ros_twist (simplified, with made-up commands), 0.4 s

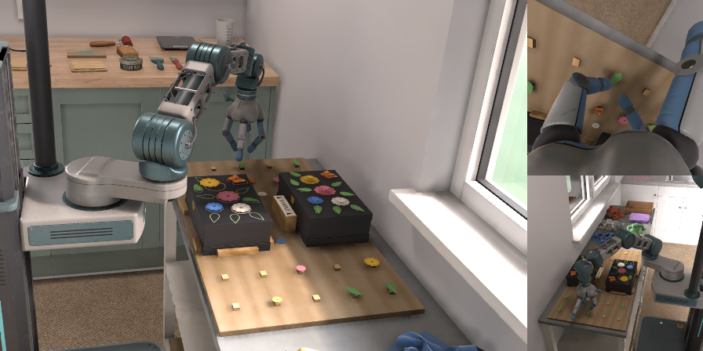R 509 353 88, 0 0 -100, 94 -34 0, 24, tips 0 -22 157, 124 0 138, 0 21 157, -124 0 139. Base. Camera 45 -1431 837, 26 87 -42, 96 -26 7

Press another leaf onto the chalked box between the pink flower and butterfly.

twist: {linear: {x: 0.001, y: 0.006, z: -0.021}, angular: {x: 0.00, y: 0.00, z: -0.01}}
gripper: {position: 0.024}
thumb: {thumb_x: 0.000, thumb_y: 0.000, thumb_z: 0.000}
index: {index_x: 0.000, index_y: 0.000, index_z: 0.000}
middle: {middle_x: 0.000, middle_y: 0.000, middle_z: 0.000}
ring: {ring_x: 0.000, ring_y: 0.000, ring_z: 0.000}
cmd_vel: {linear: {x: 0.000, y: 0.000}, angular: {z: 0.000}}
